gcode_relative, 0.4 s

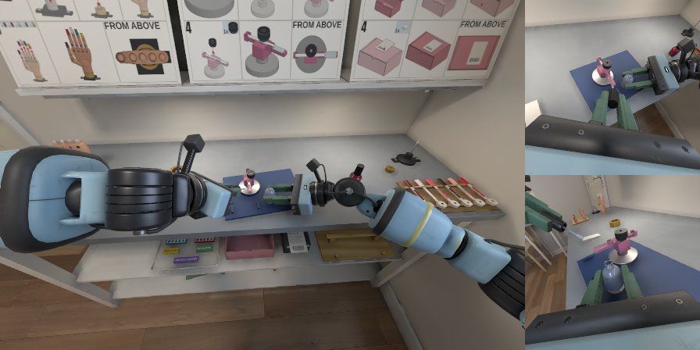R 574 -32 811, 27 91 -30, 96 -28 1, 32. L 511 63 898, 64 -40 -66, -53 -85 0, 16. Base. Head -1 43. Camera 227 -2 1211, 73 -2 -68, -3 -100 0

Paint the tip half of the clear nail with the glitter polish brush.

T1 G91 G1 X0.0 Y0.0 Z0.0 A0.0 B0.0 C0.0 S20.5
T2 G91 G1 X0.0 Y0.0 Z0.0 A0.0 B0.0 C0.0 S8.2
